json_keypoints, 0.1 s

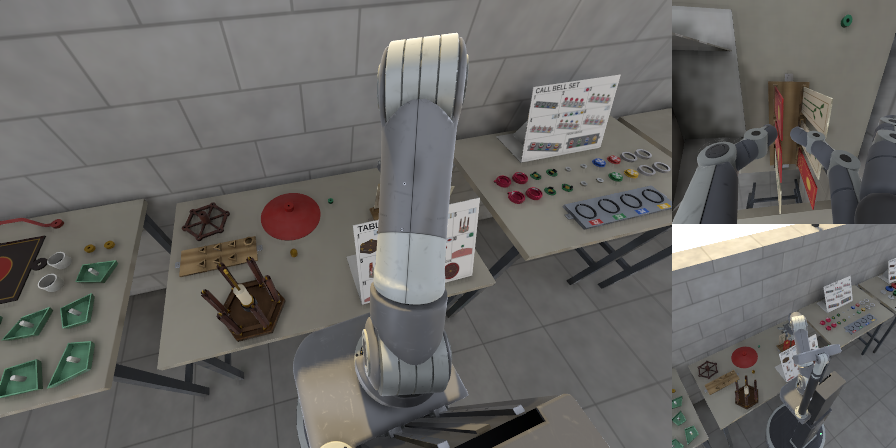R 559 -289 972, 11 -1 -99, 99 -11 11, 17, tips 0 -21 176, 30 122 159, 0 19 178, -30 125 157. Base. Camera 9 132 1681, 55 -19 -81, -33 -95 0
{"arm": {"points": [545.8, -288.0, 1090.9, 540.8, -286.7, 969.6, 577.2, -290.9, 973.7], "thumb": [0.0, -21.2, 175.7], "index": [30.3, 122.1, 159.4], "middle": [0.0, 18.9, 178.1], "ring": [-30.3, 124.6, 157.1]}, "base": [0.0, 0.0, 0.000]}

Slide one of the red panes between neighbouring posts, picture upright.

{"arm": {"points": [544.4, -287.2, 1085.8, 539.8, -286.4, 964.4, 576.5, -290.7, 968.7], "thumb": [0.0, -21.2, 175.8], "index": [30.3, 125.6, 156.7], "middle": [0.0, 19.3, 178.2], "ring": [-30.3, 124.9, 157.3]}}
